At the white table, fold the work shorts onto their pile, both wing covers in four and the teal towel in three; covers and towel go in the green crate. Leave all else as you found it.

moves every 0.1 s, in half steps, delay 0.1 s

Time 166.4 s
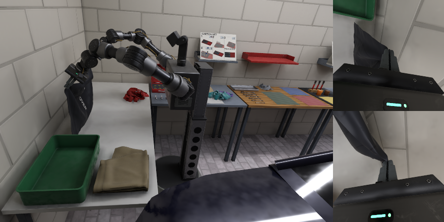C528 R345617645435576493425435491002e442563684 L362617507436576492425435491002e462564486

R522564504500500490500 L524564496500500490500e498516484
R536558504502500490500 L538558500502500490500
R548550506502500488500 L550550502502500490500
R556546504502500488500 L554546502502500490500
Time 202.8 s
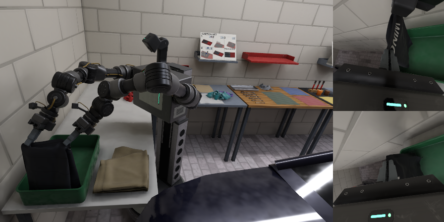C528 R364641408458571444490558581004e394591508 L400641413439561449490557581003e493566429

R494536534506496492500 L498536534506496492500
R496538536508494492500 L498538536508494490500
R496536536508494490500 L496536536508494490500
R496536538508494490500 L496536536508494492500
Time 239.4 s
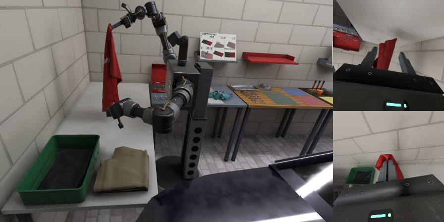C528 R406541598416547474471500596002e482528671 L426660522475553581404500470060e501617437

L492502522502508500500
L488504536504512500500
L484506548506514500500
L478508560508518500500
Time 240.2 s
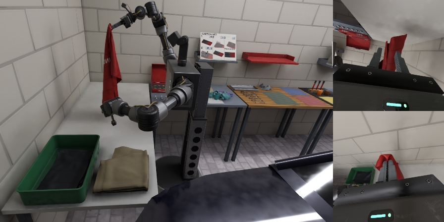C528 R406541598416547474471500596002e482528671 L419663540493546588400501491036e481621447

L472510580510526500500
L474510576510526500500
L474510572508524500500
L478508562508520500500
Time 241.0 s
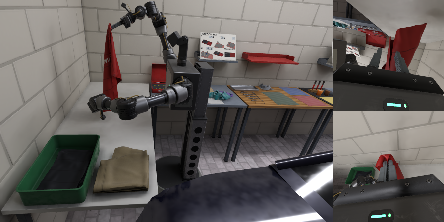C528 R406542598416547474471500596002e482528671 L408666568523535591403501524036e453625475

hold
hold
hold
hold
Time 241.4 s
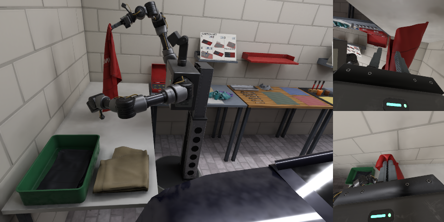C528 R406542598416547474471500596002e482528671 L408667570524534591403500526036e452625477

hold
hold
hold
hold
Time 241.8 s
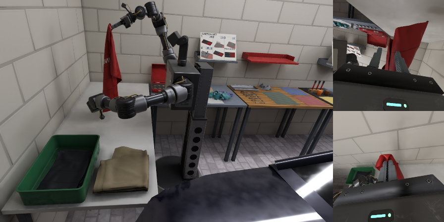C528 R406542598416547474471500596002e482528671 L408667570524534591403500526036e452625477

hold
hold
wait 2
L502502506500500500488
L504504510
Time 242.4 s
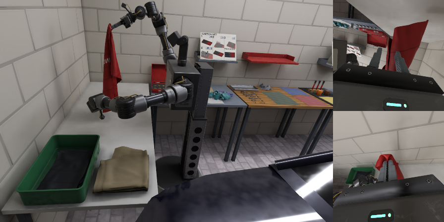C528 R406542598416547474471500596002e482528671 L408667570524534591403500526036e452625477

L506508516
L508510520
L510512526e496506508
L510512530
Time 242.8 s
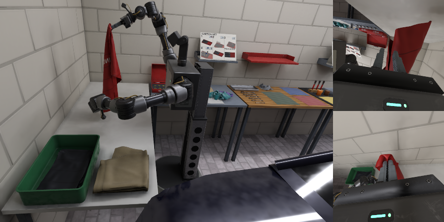C528 R406542598416547474471500596002e482528671 L409668573524534591403501526024e451627478

L510512530
L510512530502500502500
L510512530
L510514530
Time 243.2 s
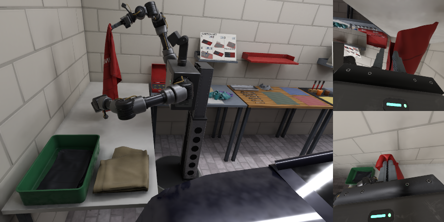C528 R406542598416547474471500596002e482528671 L411671580524534591403500526024e450629481

L510512530
L510512530
L508510530
L506508526
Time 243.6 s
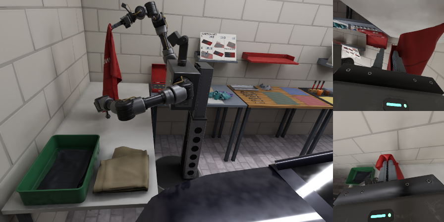C528 R406542598416547474471500596002e482528671 L413674586524534591403500526024e449632484

L506506518
L506504514
hold
L500500502
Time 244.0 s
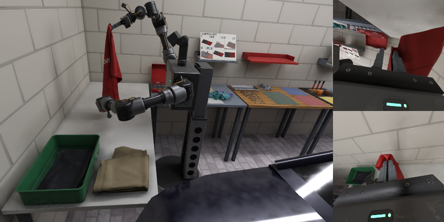C528 R406542598416547474471500596002e482528671 L414675590524534591403499526024e449634486

hold
hold
hold
hold
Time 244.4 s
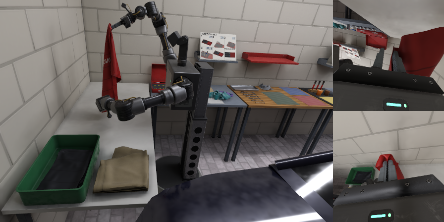C528 R406542598416547474471500596002e482528671 L414675590524534591403500526024e448634486

hold
hold
hold
hold
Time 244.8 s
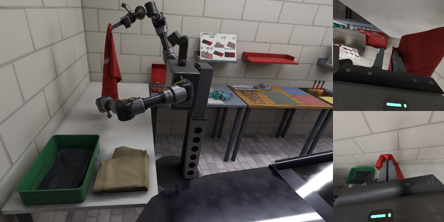C528 R406541598416547474471500596002e482528671 L414675590524534591403500526024e448634486

hold
hold
hold
hold
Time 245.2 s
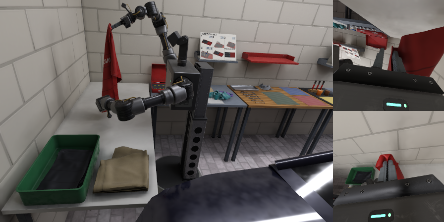C528 R406542598416547474471500596002e482528671 L414675590524534591403500526024e448634486

hold
hold
hold
hold
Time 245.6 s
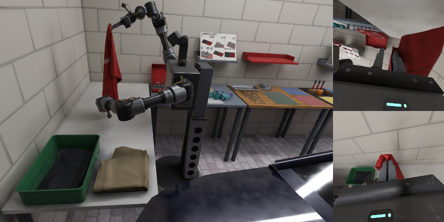C528 R406542598416547474471500596002e482528671 L414675590524534591403500526024e448634486

hold
L500498496500498500500
L498498492500496500500
L498496486498494500500
L496496482498490500500
L496496482500486500500
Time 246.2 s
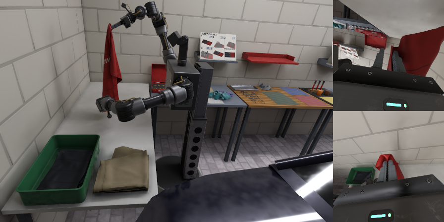C528 R406542598416547474471500596002e482528671 L413675589522534591403500523024e450634484

L496496486500484498500
L496496492500482498500
L498498500500480500500
L498500502500480502500
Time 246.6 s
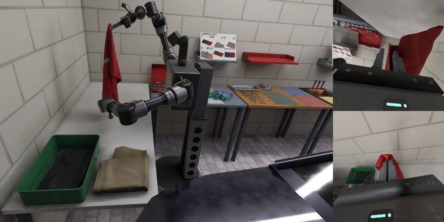C528 R406541598416547474471500596002e482528671 L412674586511535593401501512024e453636478

L500500502500480500500
L502500502500480500500e518510478
L504500502500480500500
L504502502500482500500
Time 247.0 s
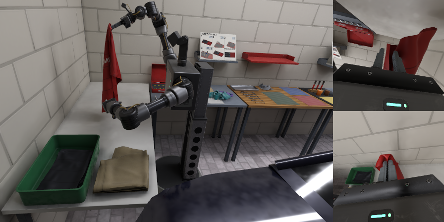C528 R406542598416547474471500596002e482528671 L412674586497535594400500497024e457639474

L504500504500488500500
L504500504500494500500
L504502506500496500500
L504504508500496500500
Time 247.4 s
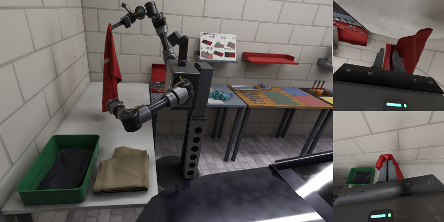C528 R406541598416547474471500596002e482528671 L413674587489535593401500488024e459641472

L506504512500496500500
L506504514500496500500
L506504514
L504504514
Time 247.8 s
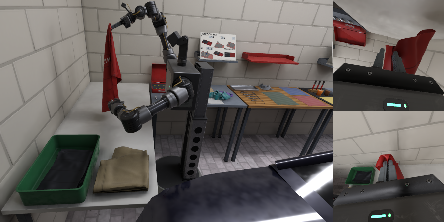C528 R406541598416547474471500596002e482528671 L414675589486535593401500485024e459643473

L504504514
L502502512
L500502508
hold
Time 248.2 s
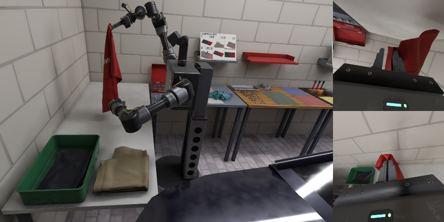C528 R406542598416547474471500596002e482528671 L415676592486535593401500485024e459644474

L500500502
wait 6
L500500500500500500493
hold
L500500500500500500493
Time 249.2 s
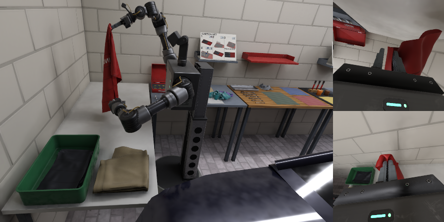C528 R406542598416547474471500596002e482528671 L415676593486535593401500484023e458644475

L502500500500500500493
hold
L500500500500500500496
hold
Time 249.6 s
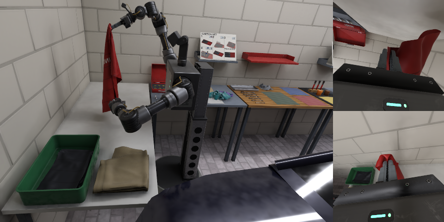C528 R406542598416547474471500596002e482528671 L415676593486535593401500484010e458644475

L500500500500500500497
hold
hold
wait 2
R498500504502498500500 L500498494
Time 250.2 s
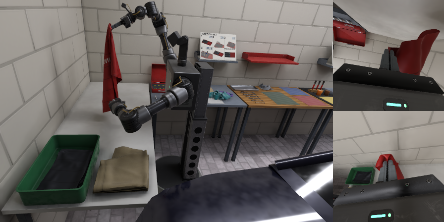C528 R406541598416547474471500596002e482528671 L415676593486535593401500484002e458644475

R496502510504496500500 L498498488496498502500
R494502516506494498500 L496496480494498502500
R492502520506494498500 L494494476492498502500
R490504524508492498500 L492492470490498502500
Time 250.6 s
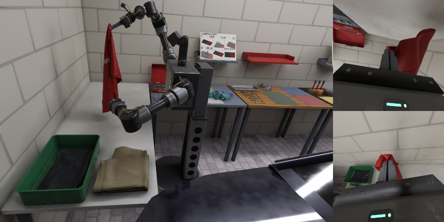C528 R405542600417549473468497595002e481528673 L414676589484537591401499483002e459643473

R488506528512490498500 L492490462488498502500
R484508534514488498500 L488488454484498502500
R482510538514486496500 L488486448482498502500e504450476
R478512544516486496500 L486482442480496502500e506442474
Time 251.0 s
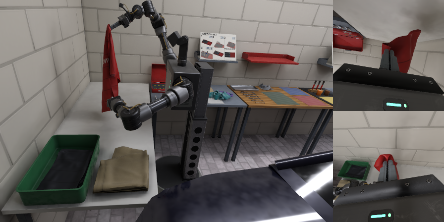C528 R402543606420552471461490591002e480530678 L412673581482546587402496482002e460636469

R476514546518484496500 L484478438478496504500
R476518548520482496500 L482476436476496504500
R476520548522482494500 L482474434476496504500
R474522548522482494500 L482470432476496504500
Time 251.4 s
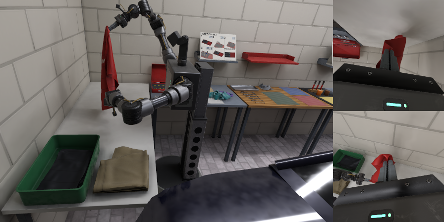C528 R397547616425559470449479584002e477533684 L409669567478559578402491480002e462624464

R476524546522482496500 L482468434476496504500
R476528546520482496500 L480466434474494504500
R476530544520482494500 L480464436474494504500
R474534544522482494500e494506504 L482460440476496504500e508436498
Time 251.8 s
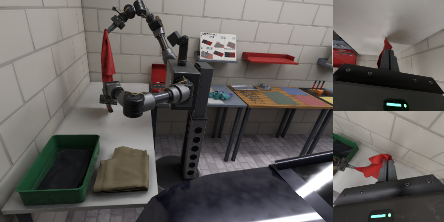C528 R391553626431566470438469572002e475536688 L405662553474571565404484479002e464613461

R474536540522482496500 L482458442476496504500
R476538536522482496500 L480454440474494504500
R476540536522482494500 L480452442474494504500
R476544536522482494500 L480450448474496504500
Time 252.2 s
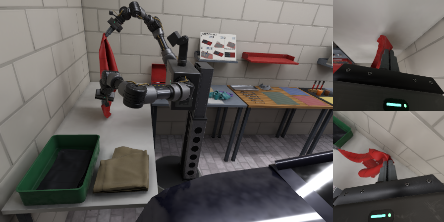C528 R385560634438573472428460557002e473537689 L401653540470581551405478479002e466600461

R476546534522482496500 L478448450474496504500
R476546532520482496500 L478446452476494504500
R478550528520482494500 L480442454476494504500
R478552524522482494500 L480440458474496504500e504432532
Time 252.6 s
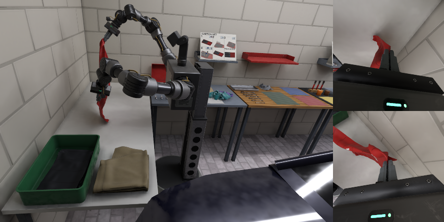C528 R380571641444579476420456540002e469539689 L397641529467588535406472480002e466588464

R476554518522482496500 L478440460474496504500e508418540
R478556512522480494500 L478436464474494504500e512410548
R478558508522480494500e466516484 L476434468474494506500e514410556
R480558506522482496500e464520484 L478436472474496506500e514420560
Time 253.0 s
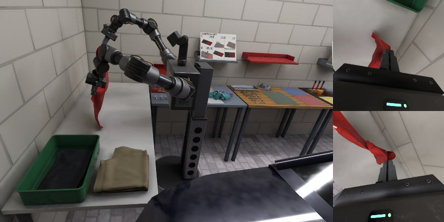C528 R375582644450585482414454521002e464541686 L393628521464592517407467482002e467572472

R480556506522482496500 L478436474476496504500e512428564
R482552504520484496500 L480442478478494504500e510440564
R484548502516484496500 L480446480480496504500e506452558
R486542502514486496500 L484452484482496504500
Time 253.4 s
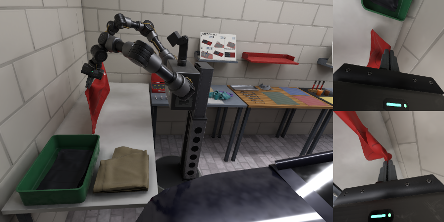C528 R371594645455588489411455503002e458545682 L388615515461592500409461485002e470556485

R488536502512488496500 L486458488484496504500
R490530500512492498500 L488466492486498504500
R492524500510494498500 L490472492490498502500
R494518498506494498500e486514496 L494478496492498502500
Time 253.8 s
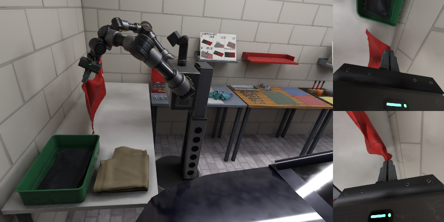C528 R368602646457590494410457492002e454547679 L385607513459591489410458488002e469551494

R496512500504496500500e486516502 L496486496
R498506502502498500500 L498492500
hold
hold
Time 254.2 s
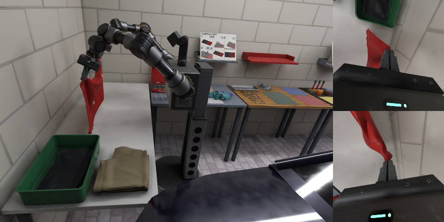C528 R367604646458591495410458489002e451550678 L384604512459590487410458488002e469549498

L500500498
hold
L500500500
hold
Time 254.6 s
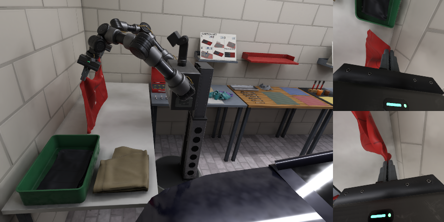C528 R367604646458591495410458489002e451550678 L384604512459590487410458488002e469549498

hold
hold
hold
hold
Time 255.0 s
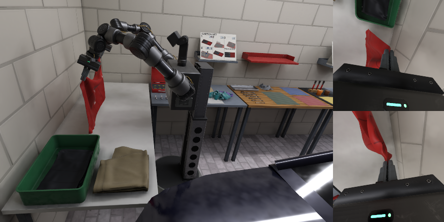C528 R367604646458591495410458489002e451550678 L384604512459590487410458488002e469549498

hold
hold
hold
hold
